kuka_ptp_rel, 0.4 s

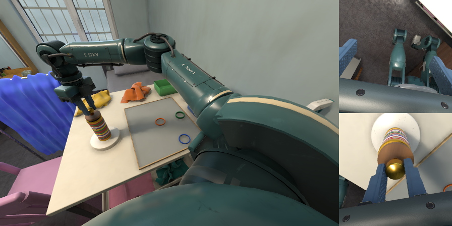R joints 106 21 -103 66 -73 89 14, 566 -127 197, 0 0 -100, 49 -87 0, 27. L joints -18 136 45 112 136 -89 47, 350 225 343, 0 0 -100, 0 -100 0, 110. Torso joints 353. Base. Head -50 41. Camera 83 -64 489, 49 -58 -65, -76 -65 0

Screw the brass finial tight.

R: PTP_REL {A1 1.44, A2 -0.19, A3 -2.47, A4 0.18, A5 2.21, A6 -1.40, A7 45.73}
R: GRIP(17.5)
L: PTP_REL {A1 0.03, A2 0.00, A3 0.00, A4 0.05, A5 0.00, A6 0.02, A7 0.03}
